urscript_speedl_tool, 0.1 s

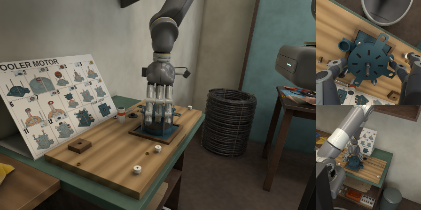R 18 269 701, 0 100 0, -2 0 -100, 117, tips 0 -71 176, 30 108 169, 0 69 178, -30 109 169. Camera 379, 2 34 94, 100 -6 0

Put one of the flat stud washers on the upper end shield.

speedl(in_tool([0.006, -0.001, -0.077, 0.00, 0.00, 0.00]), a=5)
rq_move(54)
set_thumb([0.000, 0.000, 0.000])
set_index([0.000, 0.037, -0.027])
set_middle([0.000, 0.000, 0.000])
set_ring([0.000, 0.037, -0.030])
